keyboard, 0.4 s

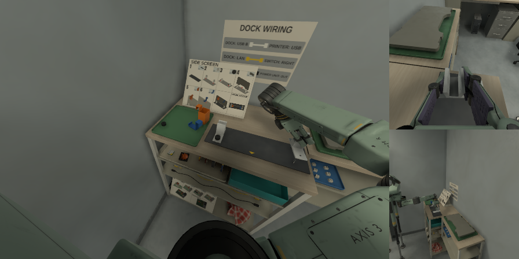R 452 389 371, 71 67 -22, -28 -2 -96, 32. Base. Head 23 42. Camera 1345, 0 68 74, 100 0 0

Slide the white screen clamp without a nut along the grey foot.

> d4 f18 s1 e5 x13
